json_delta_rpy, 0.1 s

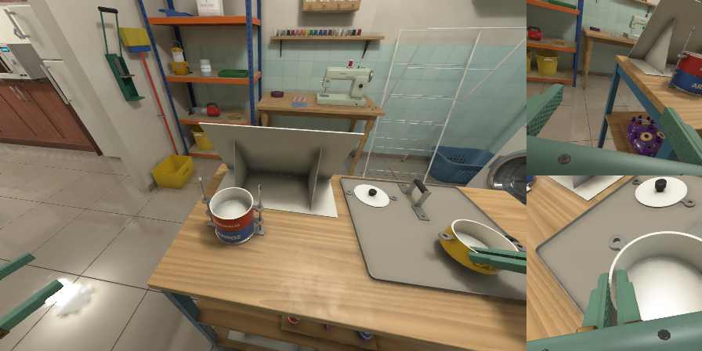R 534 -360 75, 36 73 -57, 90 -44 0, 7. L 222 502 76, 99 -15 -7, -15 -99 -2, 110. Base. Head 18 38. Camera 211 26 446, 75 24 -62, 30 -95 0

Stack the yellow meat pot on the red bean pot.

{"right": {"position": {"x": -2.8, "y": 20.2, "z": 10.0}, "grip": 0.00}}
